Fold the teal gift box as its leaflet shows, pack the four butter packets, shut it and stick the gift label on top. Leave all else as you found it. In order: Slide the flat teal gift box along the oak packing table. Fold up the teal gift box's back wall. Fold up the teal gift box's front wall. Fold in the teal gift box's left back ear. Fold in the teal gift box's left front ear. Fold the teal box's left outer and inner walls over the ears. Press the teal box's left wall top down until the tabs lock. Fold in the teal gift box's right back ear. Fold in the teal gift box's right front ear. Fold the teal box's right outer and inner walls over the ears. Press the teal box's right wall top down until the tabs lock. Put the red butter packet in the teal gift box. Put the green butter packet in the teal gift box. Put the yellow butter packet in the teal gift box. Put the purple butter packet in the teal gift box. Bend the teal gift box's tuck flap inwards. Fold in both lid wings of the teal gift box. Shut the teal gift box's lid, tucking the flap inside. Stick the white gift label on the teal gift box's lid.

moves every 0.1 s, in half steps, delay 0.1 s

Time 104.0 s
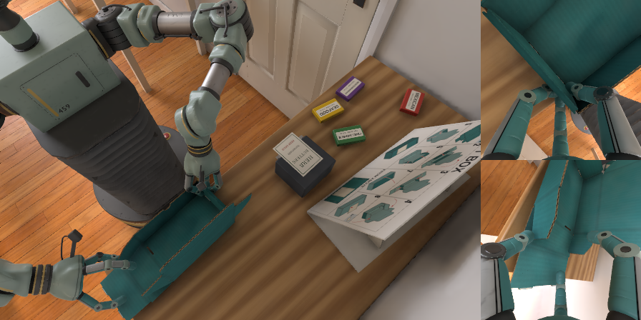C564 R417684265580560507548445431093t500445647i546527646m453527646e302661274 L463693321495594465419476447004t500516645i505494643m495496644e486630409

R501498498497502497500
hold
hold
Rt500501500 Li478516481
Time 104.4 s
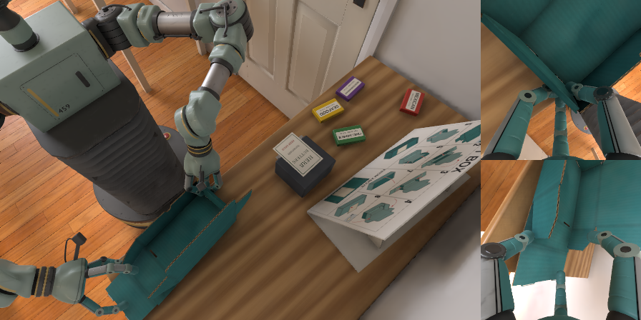C564 R418684263581558504545442433093t500445647i546527646m453527646e302662274 L463693321495594465419476447004t500517645i504494643m494496644e486630409

Lt500483491i482514486m521513484
Lt500486493i485512489m518511487
Lt500487494i487511490m516510489
Rt500501500 Lt500489494i489510491m514509490
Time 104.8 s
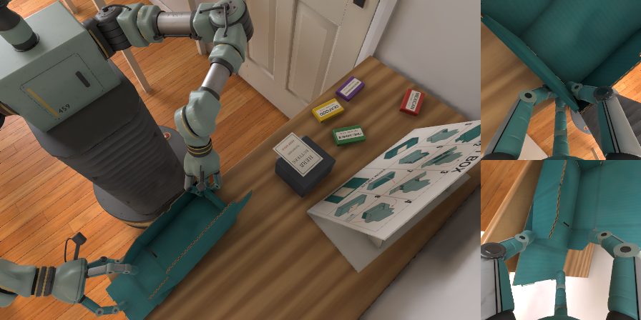C564 R418684263581558504545442433092t500446646i546527646m453527646e302662274 L463693321495594465419476447004t500517645i504494644m494496644e486630409

Lt500489495i490509492m513508491
Lt500490495i491508493m512507492
Rt500501500 Lt500490496i492508494
Lt500491496m511506493
